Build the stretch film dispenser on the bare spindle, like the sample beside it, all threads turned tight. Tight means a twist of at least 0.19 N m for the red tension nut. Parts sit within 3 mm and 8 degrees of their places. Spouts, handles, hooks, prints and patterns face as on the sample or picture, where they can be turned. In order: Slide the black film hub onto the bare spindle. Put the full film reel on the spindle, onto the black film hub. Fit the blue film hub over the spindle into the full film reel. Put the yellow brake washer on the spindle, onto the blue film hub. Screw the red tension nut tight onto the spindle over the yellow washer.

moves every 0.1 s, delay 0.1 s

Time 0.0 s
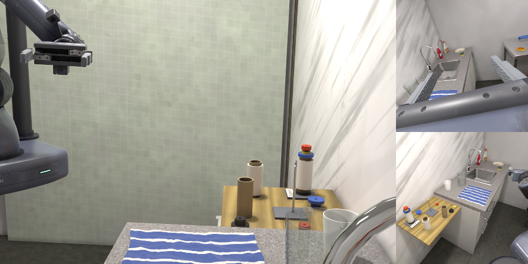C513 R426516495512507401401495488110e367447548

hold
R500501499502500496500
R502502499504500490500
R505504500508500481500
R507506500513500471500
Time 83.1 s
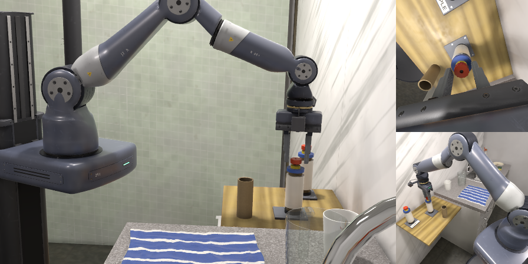C513 R565581543500600500599500487038e490485551

R499499500500446500500
R499499500500446500500
R499499500500445500500
R499499499500445500500
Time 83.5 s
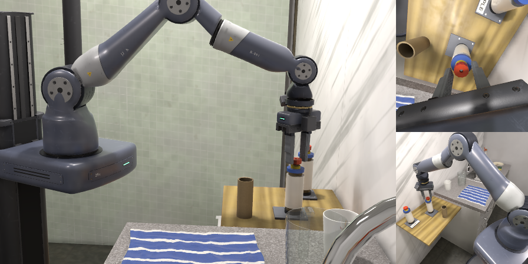C513 R565581543500600500578500563038e490485551

R499499500500446500500
R499499500500446500500
R498499500500445500500
R498499499500445500500
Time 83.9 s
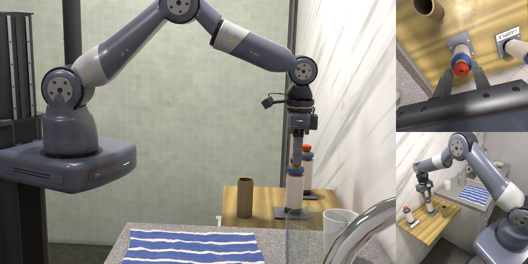C513 R565582543500600500507500600038e490485551

R499499499500445500500
R499499500500446500500
R499499500500445500500
R498498500500445500500
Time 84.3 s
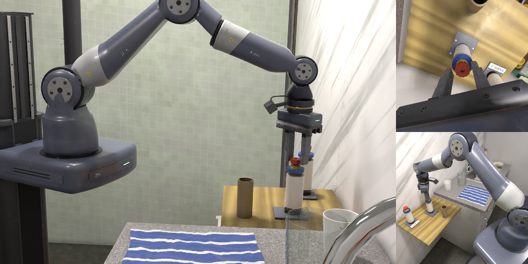C513 R565582543500600500431500573038e490485551

R498499500500446500500
R499499500500445500500
R499499500500446499500
R499499499500446499500
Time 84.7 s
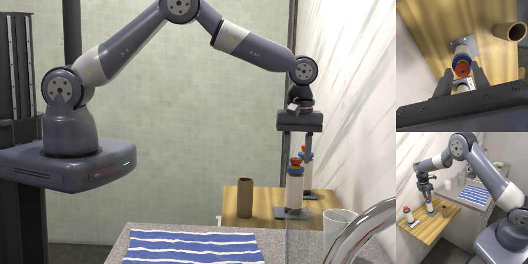C513 R565582543500600500400500500038e490485551

R498499499500445500500
R499499500499445500500
R499499500500446499500
R499499500500453500500
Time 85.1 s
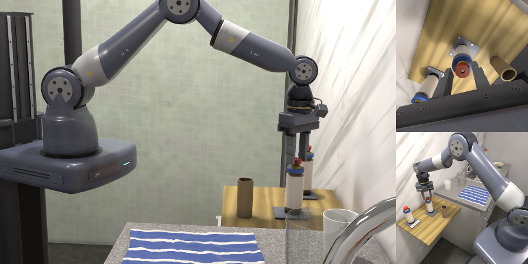C513 R565582543500600500432500427038e490485551

R498499499500463500500
R499499500500479500500
hold
hold
